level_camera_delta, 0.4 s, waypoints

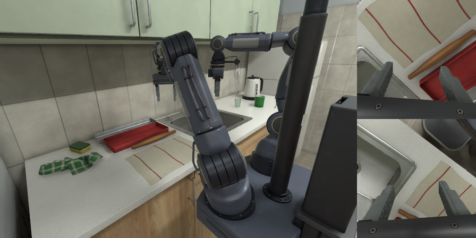R 186 193 866, 0 100 0, -15 0 -99, 65. L -65 208 835, 1 100 0, -100 1 6, 69. Base. Camera 480, -1 36 93, 100 4 0

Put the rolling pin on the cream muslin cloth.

R476561469500463501486 L452574538500537501486 B500500500
